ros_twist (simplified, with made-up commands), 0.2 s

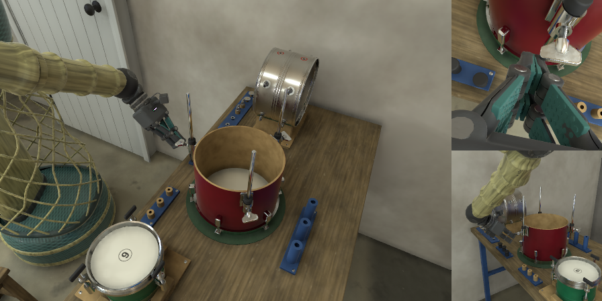R 767 -283 913, 64 -29 -71, -40 -91 1, 0. Base. Camera 904 -971 1556, 2 71 -70, 100 0 2

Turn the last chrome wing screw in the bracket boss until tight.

twist: {linear: {x: 0.006, y: 0.008, z: 0.103}, angular: {x: 0.00, y: 0.00, z: 0.00}}
gripper: {position: 0.000}
cmd_vel: {linear: {x: 0.000, y: 0.000}, angular: {z: 0.00}}
